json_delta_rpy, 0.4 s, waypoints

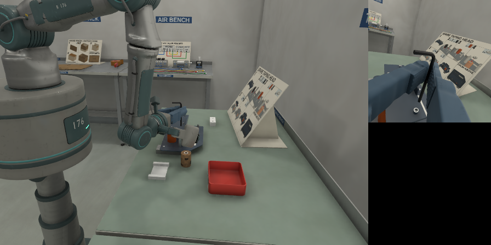R 501 125 1020, 44 90 0, 90 -44 1, 4. Base. Camera 615 -716 1324, -12 92 -38, 99 13 1

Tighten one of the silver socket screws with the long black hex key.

{"arm": {"position": {"x": -1.0, "y": 0.5, "z": -3.5}, "rotation": {"roll": 0.2, "pitch": 0.1, "yaw": 11.0}, "grip": 0.00}, "base": {"forward": 0.0, "left": -0.1, "turn_left": 0.0}}
